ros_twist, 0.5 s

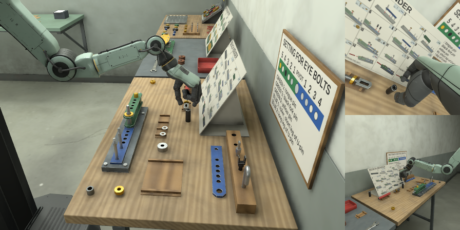R 745 133 96, -1 0 -100, 99 -15 -1, 23, tips 19 26 149, 20 83 150, 8 53 89, -13 49 79. Base. Camera 793 -877 626, -9 86 -50, 99 10 -1

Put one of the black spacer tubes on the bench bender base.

twist: {linear: {x: 0.000, y: 0.001, z: -0.010}, angular: {x: -0.01, y: -0.01, z: 0.00}}
gripper: {position: 0.019}
thumb: {thumb_x: -0.001, thumb_y: 0.004, thumb_z: 0.001}
index: {index_x: -0.001, index_y: -0.001, index_z: 0.001}
middle: {middle_x: -0.002, middle_y: 0.000, middle_z: 0.001}
ring: {ring_x: 0.000, ring_y: 0.001, ring_z: 0.001}
cmd_vel: {linear: {x: 0.000, y: 0.000}, angular: {z: 0.000}}
